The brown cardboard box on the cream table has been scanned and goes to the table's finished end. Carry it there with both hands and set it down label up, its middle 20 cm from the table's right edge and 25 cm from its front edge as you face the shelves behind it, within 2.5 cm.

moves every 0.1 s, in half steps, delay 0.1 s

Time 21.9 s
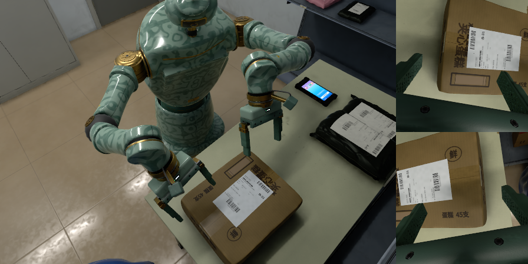C554 R491658307546586478430520431110e421650361 L539658346511586451418480447110e577636424

hold
hold
hold
hold
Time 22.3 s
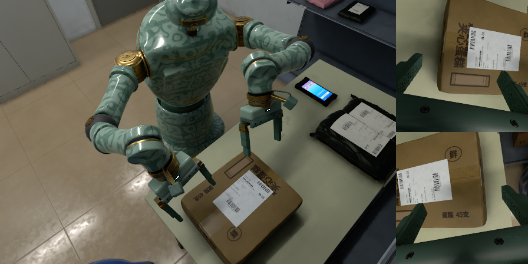C554 R491658307546586478430520431110e421650361 L539658346511586451418480447110e577636424

hold
hold
hold
hold
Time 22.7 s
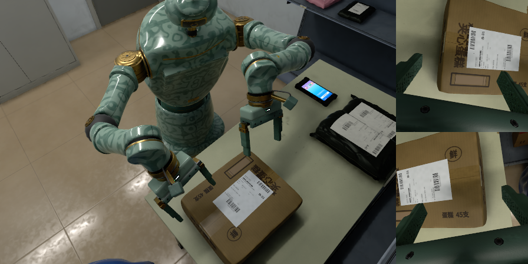C554 R491658307546586478430520431110e421650361 L539658346511586451418480447110e577636424

done
